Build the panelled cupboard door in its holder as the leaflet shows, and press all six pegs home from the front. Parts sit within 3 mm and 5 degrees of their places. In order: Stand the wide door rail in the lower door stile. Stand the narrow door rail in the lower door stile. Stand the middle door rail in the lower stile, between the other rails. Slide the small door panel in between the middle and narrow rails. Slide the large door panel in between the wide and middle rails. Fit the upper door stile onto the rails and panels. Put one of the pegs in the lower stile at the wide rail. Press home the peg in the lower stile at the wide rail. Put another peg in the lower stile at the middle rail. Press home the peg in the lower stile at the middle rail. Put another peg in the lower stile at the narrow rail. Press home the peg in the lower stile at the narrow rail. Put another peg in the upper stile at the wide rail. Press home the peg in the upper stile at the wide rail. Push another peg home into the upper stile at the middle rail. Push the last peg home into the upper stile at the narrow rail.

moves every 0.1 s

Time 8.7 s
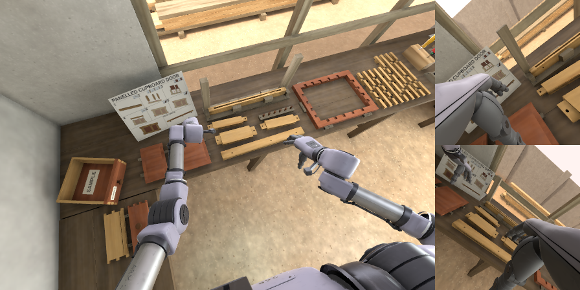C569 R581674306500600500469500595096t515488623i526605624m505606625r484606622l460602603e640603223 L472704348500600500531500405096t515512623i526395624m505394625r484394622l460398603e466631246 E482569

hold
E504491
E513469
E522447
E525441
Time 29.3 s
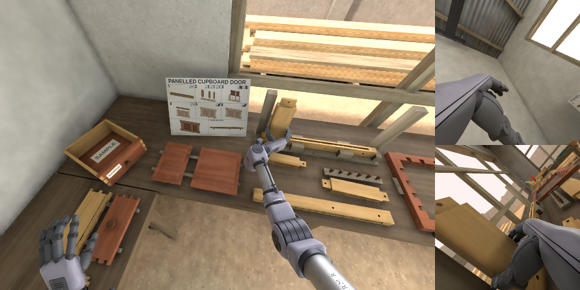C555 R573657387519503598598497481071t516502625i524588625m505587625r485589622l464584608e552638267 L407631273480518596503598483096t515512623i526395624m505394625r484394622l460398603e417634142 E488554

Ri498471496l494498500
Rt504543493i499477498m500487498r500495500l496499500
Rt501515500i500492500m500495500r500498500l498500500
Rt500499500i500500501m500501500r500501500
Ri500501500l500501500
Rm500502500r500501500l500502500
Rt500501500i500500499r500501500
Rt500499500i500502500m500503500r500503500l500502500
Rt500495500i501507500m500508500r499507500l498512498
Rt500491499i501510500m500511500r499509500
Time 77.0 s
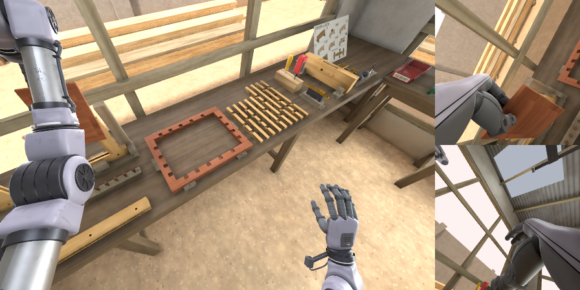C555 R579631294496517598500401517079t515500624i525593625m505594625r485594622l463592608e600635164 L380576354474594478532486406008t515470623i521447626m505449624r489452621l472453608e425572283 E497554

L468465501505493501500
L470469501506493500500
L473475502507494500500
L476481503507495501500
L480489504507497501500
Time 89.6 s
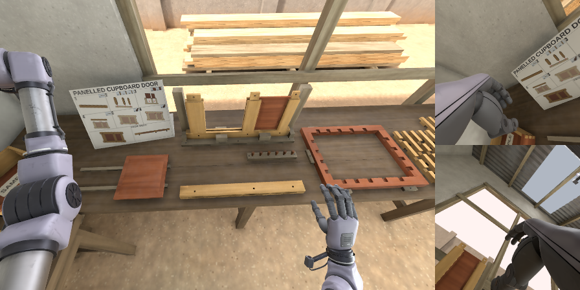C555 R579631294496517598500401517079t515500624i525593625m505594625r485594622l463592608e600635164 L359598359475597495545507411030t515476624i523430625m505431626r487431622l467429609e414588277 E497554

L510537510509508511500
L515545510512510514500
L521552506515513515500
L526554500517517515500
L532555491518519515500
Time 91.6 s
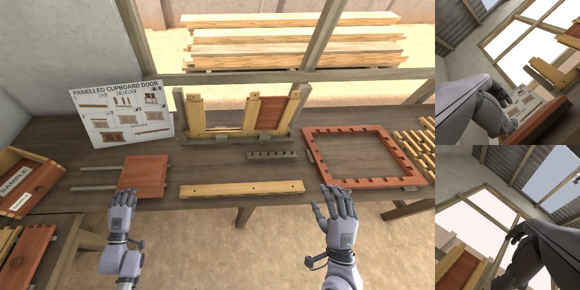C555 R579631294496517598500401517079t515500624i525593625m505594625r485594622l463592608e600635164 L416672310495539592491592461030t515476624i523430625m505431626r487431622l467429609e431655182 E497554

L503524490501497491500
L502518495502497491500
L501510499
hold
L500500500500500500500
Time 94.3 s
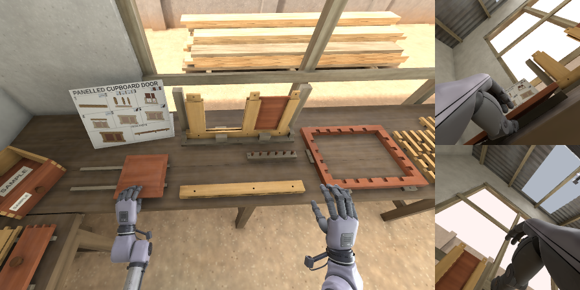C555 R579631294496517598500401517079t515500624i525593625m505594625r485594622l463592608e600635164 L416679319497537593502593463021t515479624i521443626m505444625r488444622l469440609e435657193 E497554

Li499506500m500505500r501506500l501504500
Lt500497500m500503500r500505500l501504500
Lt501484497i500506497m500502498r500504500l501507500
Lt503465489i499515492m500506496l501506500
Lt506451476i498523486m500511493r501508496
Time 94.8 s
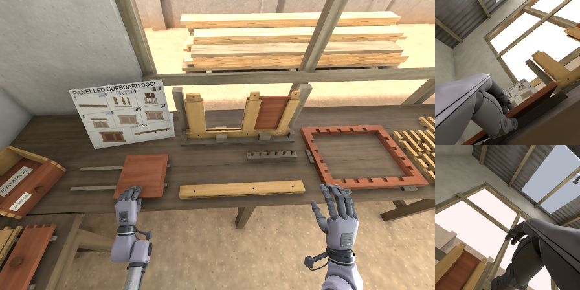C555 R579631294496517598500401517079t515500624i525593625m505594625r485594622l463592608e600635164 L416679319497537593502593463013t514475624i521447625m505447625r489448623l471448609e435657193 E497554

L500499500499500500500t507451475i498525486m500513493r501511495
L499493502t507451474i498528485m500516492r501511494l500502500
L498486505497500500500l501503500
L498477509493501500500
L499471513490501499500i498528484r501509495
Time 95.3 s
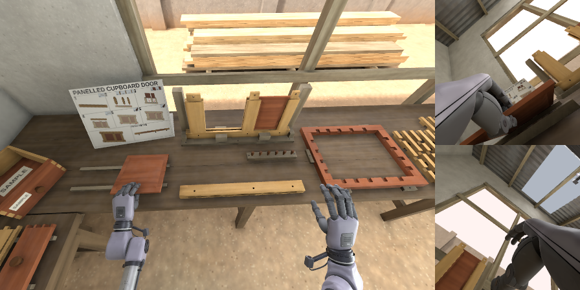C555 R579631294496517598500401517079t515500624i525593625m505594625r485594622l463592608e600635164 L415672322498543590501590457010t514473624i521449625m505448625r489450621l472452609e433657192 E497554

L498466518488501499500
L500465520486502500500
L500466522484501500500t509451473i498525485r500506497
L499470523483500500500
L498472524482499499500
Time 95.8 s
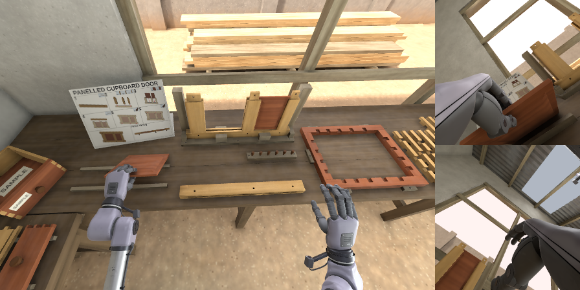C555 R579631294496517598500401517079t515500624i525593625m505594625r485594622l463592608e600635164 L415656332499566575501575434008t514473624i521450625m505450624r489451620l472452609e428656200 E497554

L498474525481498499500
L498477526481498500500
L499478529480499500500
L499479531480499499500
L498481532480499499500
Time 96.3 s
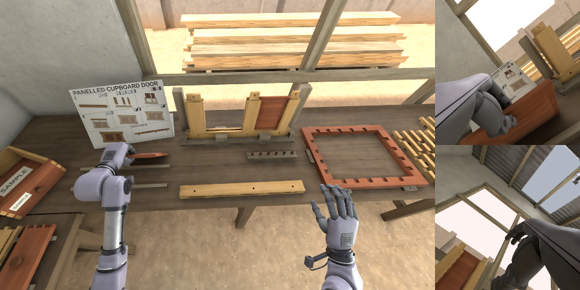C555 R579631294496517598500401517079t515500624i525593625m505594625r485594622l463592608e600635164 L414645346499588547503547412008t514473624i521450625m505449624r489451621l472452609e428651228 E497554

L498481532479500499500
L498479533479500499500
L499476531480500499500
L499471527480500499500
L500465517482500500500t508455475l500503499
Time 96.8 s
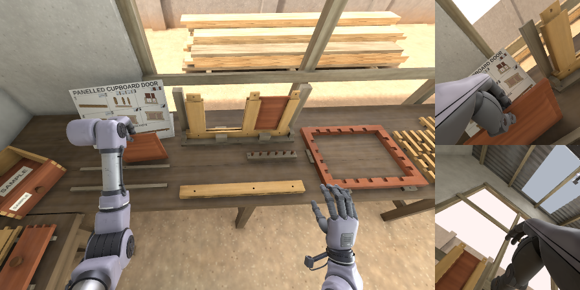C555 R579631294496517598500401517079t515500624i525593625m505594625r485594622l463592608e600635164 L414634361501599510503510401003t515468623i521450625m505450624r489452620l472452609e431630261 E497554

L500459505485500500500
L501461489491500500500t507458476i498528484l500503499
L501466478
L501474476
L501477479
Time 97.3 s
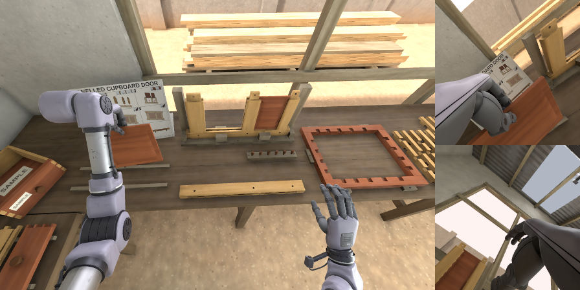C555 R579631294496517598500401517079t515500624i525593625m505594625r485594622l463592608e600635165 L414617352500600499503499400003t516468623i521449625m505451624r489453620l472454608e431619269 E497554

L500482485
L500486489
L500493494
Lt505458476i498529482r500504499l499500500
hold
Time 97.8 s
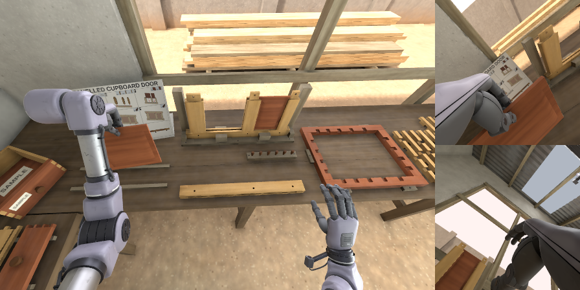C555 R579631294496517598500401517079t515500624i525593625m505594625r485594622l463592608e600635164 L414613348501600499503499400003t516468623i521449625m505451624r489453620l472454609e430620269 E497554

hold
hold
Li498528483r500505497 B500499499
B501496492
B503490480
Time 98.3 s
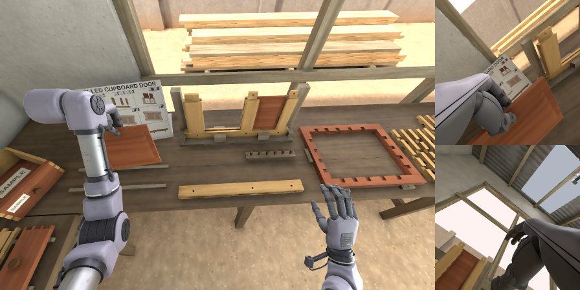C555 R579631294496517598500401517079t515500624i525593625m505594625r485594622l463592608e600635165 L414613348500600499503499400003t516468623i521449625m505451624r489453620l472454609e429620268 E497554

B505483465
Lt505458477r500503499l500501500 B506477452
B507471440
B507467433
Lt505458476r500505498 B507464427
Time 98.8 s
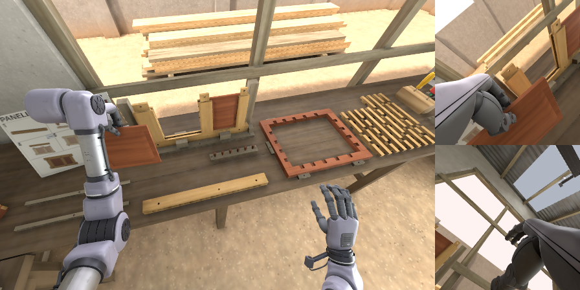C555 R579631294496517598500401517079t515500624i525593625m505594625r485594622l463592608e599635166 L414613348500600499503499400003t516468623i521449625m505451624r489452621l472454609e426619266 E497554

B507464426
B507465428
B507467432
B507471441
B506476451
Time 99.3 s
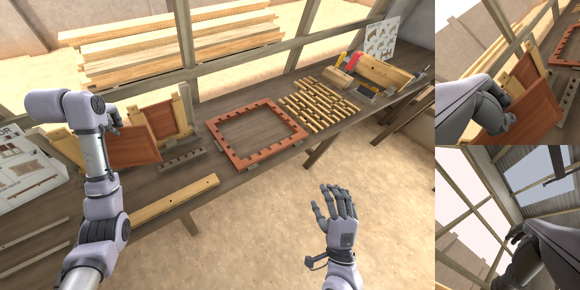C555 R579631294495517598499401517079t515500624i525593625m505594625r485594622l463592608e599635166 L415613348501600499503499400003t515468623i521450625m505451624r489453621l472454609e427619267 E497554

B504482463
B503489476
hold
hold
hold
